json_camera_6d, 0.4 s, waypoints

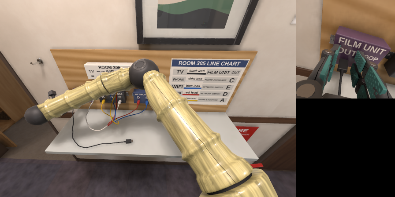R -453 5 716, 5 -28 96, 100 4 -4, 34. Head -7 36. Camera 573, 0 -81 -59
{"arm": {"position": [-0.453, 0.005, 0.716], "rotation": [0.023, -0.959, -0.284, 0.998, 0.037, -0.044], "gripper": 0.034}, "head": [-0.129, 0.631]}

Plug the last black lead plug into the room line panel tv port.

{"arm": {"position": [-0.435, 0.024, 0.625], "rotation": [0.023, -0.996, -0.082, 0.996, 0.030, -0.086], "gripper": 0.034}, "head": [-0.129, 0.631]}
